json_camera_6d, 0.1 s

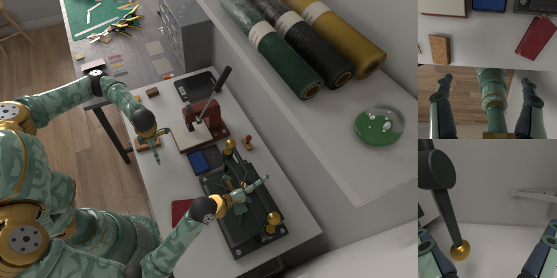R 142 132 664, 91 -25 34, 14 -59 -80, 83, tips 0 -74 77, 0 72 81. L -188 39 851, -1 54 84, 41 77 -49, 83, tips 0 50 96, 0 -49 97. Camera 967, 0 -54 -84
{"right": {"position": [0.142, 0.132, 0.664], "rotation": [-0.399, -0.768, 0.500, 0.139, -0.590, -0.795], "gripper": 0.083, "thumb": [0.000, -0.074, 0.077], "index": [0.000, 0.072, 0.081]}, "left": {"position": [-0.188, 0.039, 0.851], "rotation": [0.914, -0.339, 0.223, 0.406, 0.771, -0.491], "gripper": 0.083, "thumb": [0.000, 0.050, 0.096], "index": [0.000, -0.049, 0.097]}}

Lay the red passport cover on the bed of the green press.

{"right": {"position": [0.088, 0.144, 0.666], "rotation": [-0.449, -0.714, 0.538, 0.191, -0.664, -0.722], "gripper": 0.083, "thumb": [0.000, -0.073, 0.078], "index": [0.000, 0.061, 0.090]}, "left": {"position": [-0.198, 0.034, 0.879], "rotation": [0.915, -0.339, 0.219, 0.404, 0.772, -0.491], "gripper": 0.083, "thumb": [0.000, 0.050, 0.096], "index": [0.000, -0.049, 0.097]}}
